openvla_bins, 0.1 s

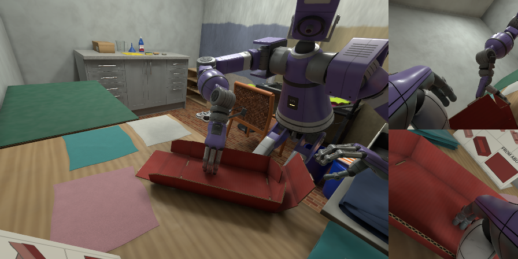R 75 112 635, -8 87 49, -24 46 -85, 85, tips 15 -3 124, 21 96 126, 4 97 125, -13 97 122. L 358 102 490, -82 40 42, 53 81 26, 55, tips 15 -12 124, 21 -82 125, 4 -82 125, -12 -83 122. Base. Camera 406, 8 -88 -46

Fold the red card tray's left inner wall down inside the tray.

128 128 128 128 128 128 225 128 128 128 128 128 128 128 128 128 128 128 128 128 128 128 128 128 128 146 128 128 128 128 128 128 128 128 128 128 128 128 128 128 128
